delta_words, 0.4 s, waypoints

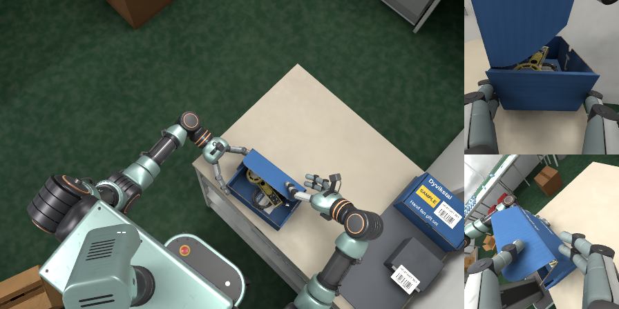R 188 1193 269, -54 62 57, 84 48 27, 55, tips 0 -37 145, 12 36 147, -12 35 146. L 29 1373 340, 73 31 -61, -65 1 -76, 126, tips 0 73 146, 12 -71 146, -12 -69 147. Base. Camera 2234, 0 96 28, 100 0 0

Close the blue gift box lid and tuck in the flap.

R left 12 down 10 near 9 tipaway 9 ccw 11 tipright 10 open 1t500500500i500500500m500500500 L right 0 tipaway 0 close 15t500484505i500507502m500518504 B500500500
